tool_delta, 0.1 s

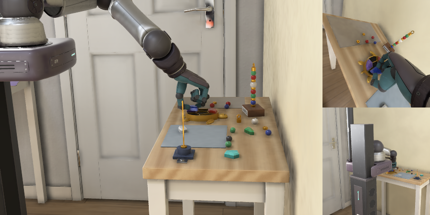R 79 358 1286, 0 100 0, 91 0 42, 8, tips 18 30 106, 18 63 108, 6 44 65, -10 42 57, -22 41 52. Base. Camera 386, -1 26 97, 100 4 0

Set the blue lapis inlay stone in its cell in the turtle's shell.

R499500502500500499492t500503499i501495498m500500500r500499500l500500500 B500500500
